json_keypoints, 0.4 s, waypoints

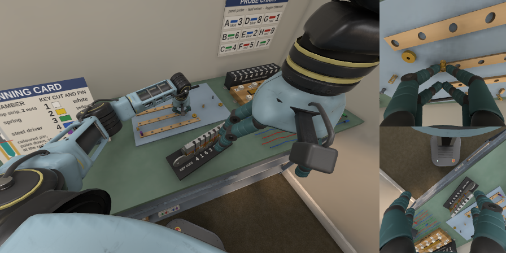R 282 -43 365, 0 0 -100, 0 100 0, 112, tips 19 -66 131, 19 66 131, -19 66 131, -19 -66 131. L 629 260 50, 31 15 -94, -45 89 0, 7, tips 18 12 130, 19 -11 131, -19 -8 129, -19 6 129. Base. Head 20 50. Camera 126 27 573, 60 22 -77, 34 -94 0
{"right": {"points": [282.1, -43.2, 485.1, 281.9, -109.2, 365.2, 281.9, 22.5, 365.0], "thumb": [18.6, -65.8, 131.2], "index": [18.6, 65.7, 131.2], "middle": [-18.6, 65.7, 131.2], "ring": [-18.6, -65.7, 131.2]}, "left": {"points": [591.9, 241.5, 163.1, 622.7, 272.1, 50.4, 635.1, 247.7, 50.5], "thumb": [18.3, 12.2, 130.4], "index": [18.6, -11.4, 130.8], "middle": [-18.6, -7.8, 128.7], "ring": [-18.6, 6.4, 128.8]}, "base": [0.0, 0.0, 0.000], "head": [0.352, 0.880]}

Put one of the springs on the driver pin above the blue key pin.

{"right": {"points": [281.9, -43.5, 485.1, 281.8, -109.4, 365.1, 281.8, 22.3, 365.1]}, "left": {"points": [556.5, 220.9, 222.6, 592.3, 244.0, 110.0, 598.9, 225.1, 110.0], "thumb": [18.3, 7.9, 128.9], "index": [18.6, -3.7, 127.6], "middle": [-18.6, -6.6, 128.3], "ring": [-18.6, 5.4, 128.0]}, "base": [0.0, 0.2, 0.000]}
